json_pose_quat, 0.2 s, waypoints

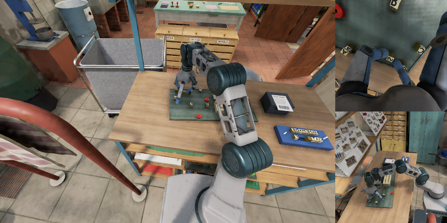R 660 167 47, 0 0 -100, 24 97 0, 25, tips 0 -22 157, 124 0 138, 0 22 157, -124 0 138. Base. Camera 14 174 651, 60 9 -79, 15 -99 0
{"arm": {"position": [0.660, 0.167, 0.047], "rotation": [0.002, 0.123, 0.992, -0.001], "gripper": 0.025, "thumb": [0.000, -0.022, 0.157], "index": [0.124, 0.000, 0.138], "middle": [0.000, 0.022, 0.157], "ring": [-0.124, 0.000, 0.138]}, "base": [0.000, 0.000, 0.000]}

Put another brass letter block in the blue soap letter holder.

{"arm": {"position": [0.660, 0.166, 0.044], "gripper": 0.026, "middle": [0.000, 0.023, 0.157]}}
